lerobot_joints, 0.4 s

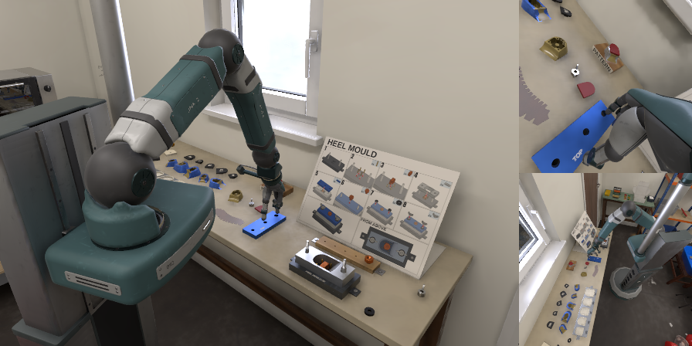R joints -79 55 100 4 0, 152 533 45, -5 -26 -97, 19 95 -26, 53, tips 15 0 124, 15 94 125, 6 44 74. Torso joints 730. Base. Camera 479 -449 682, -31 85 -43, 94 34 -2
{"j1.pos": -78.6, "j2.pos": 54.6, "j3.pos": 99.9, "j4.pos": 3.6, "j5.pos": -0.3, "grip.pos": 56, "thumb_x.pos": 14.9, "thumb_y.pos": 0.3, "thumb_z.pos": 124.2, "index_x.pos": 15.0, "index_y.pos": 93.5, "index_z.pos": 125.3, "middle_x.pos": 6.1, "middle_y.pos": 43.7, "middle_z.pos": 74.3, "t1.pos": 730.4, "forward.pos": 0.0, "left.pos": 0.0, "turn_left.pos": 0.0}

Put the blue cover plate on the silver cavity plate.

{"j1.pos": -78.7, "j2.pos": 56.1, "j3.pos": 99.8, "j4.pos": 2.1, "j5.pos": -0.2, "grip.pos": 56, "thumb_x.pos": 15.0, "thumb_y.pos": 0.7, "thumb_z.pos": 124.2, "index_x.pos": 14.9, "index_y.pos": 93.3, "index_z.pos": 125.2, "middle_x.pos": 6.1, "middle_y.pos": 43.7, "middle_z.pos": 74.4, "t1.pos": 730.4, "forward.pos": 0.0, "left.pos": 0.0, "turn_left.pos": 0.0}
